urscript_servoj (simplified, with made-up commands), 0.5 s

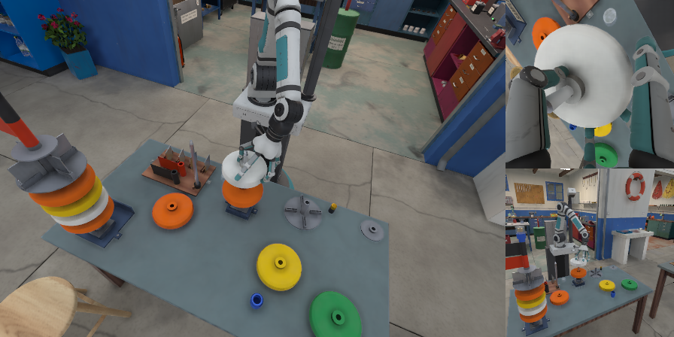R joints -28 5 130 -28 45 -42, 448 115 278, 20 -27 -94, 3 96 -27, 104, tips 0 -63 147, 100 -33 140, 34 47 147, -35 47 147, -99 -33 140. Torso joints 602. Base. Camera 1009 273 913, -65 -19 -74, -37 93 8
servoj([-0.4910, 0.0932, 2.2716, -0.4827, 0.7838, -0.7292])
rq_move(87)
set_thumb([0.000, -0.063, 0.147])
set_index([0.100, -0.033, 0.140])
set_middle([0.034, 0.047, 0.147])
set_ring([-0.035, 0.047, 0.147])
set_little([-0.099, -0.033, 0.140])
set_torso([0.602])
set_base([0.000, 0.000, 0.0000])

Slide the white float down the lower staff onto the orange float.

servoj([-0.4929, 0.2415, 2.3024, -0.5947, 0.6295, -0.5838])
rq_move(111)
set_thumb([0.000, -0.057, 0.147])
set_middle([0.032, 0.042, 0.146])
set_ring([-0.032, 0.040, 0.147])
set_little([-0.100, -0.033, 0.140])
set_base([0.000, 0.000, -0.0001])
